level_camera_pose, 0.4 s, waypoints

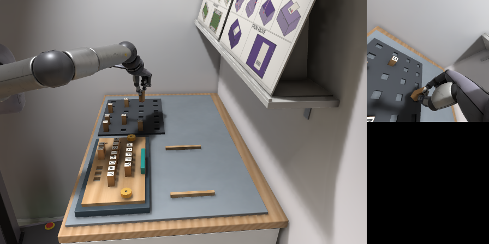R -148 423 1041, 0 100 0, 45 0 89, 5, tips 13 28 104, 13 52 105, 6 38 53, -8 35 48. Base. Camera 552, 1 47 88, 100 -3 0
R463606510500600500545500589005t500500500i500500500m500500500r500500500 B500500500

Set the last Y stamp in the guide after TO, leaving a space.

R458606486500600500490500599000t501513496i502487496m500500501r500501499
